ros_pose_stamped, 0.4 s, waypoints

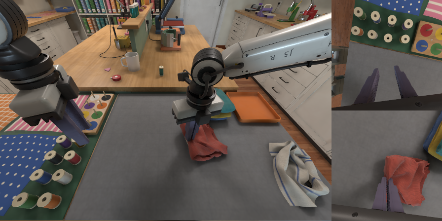R 390 -86 880, 0 0 -100, 29 -96 0, 4. L 344 227 971, 0 0 -100, 94 35 0, 41. Base. Head 0 46. Camera 151 0 1257, 70 0 -72, 0 -100 0
right_pose: {position: {x: 0.3905, y: -0.0860, z: 0.8795}, orientation: {x: 0.989, y: 0.145, z: 0.000, w: 0.001}}
right_gripper: {position: 0.0036}
left_pose: {position: {x: 0.3437, y: 0.2268, z: 0.9711}, orientation: {x: -0.568, y: -0.823, z: 0.002, w: 0.001}}
left_gripper: {position: 0.0406}
base: {forward: 0.0000, left: 0.0000, turn_left: 0.000}
head: {pan: -0.001, tilt: 0.798}

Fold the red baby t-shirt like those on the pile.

right_pose: {position: {x: 0.3938, y: -0.0970, z: 0.9316}, orientation: {x: 0.991, y: 0.131, z: 0.000, w: 0.001}}
right_gripper: {position: 0.0000}
left_pose: {position: {x: 0.3437, y: 0.2268, z: 0.9709}, orientation: {x: -0.568, y: -0.823, z: 0.002, w: 0.001}}
base: {forward: 0.0001, left: 0.0000, turn_left: 0.000}
head: {pan: -0.001, tilt: 0.800}
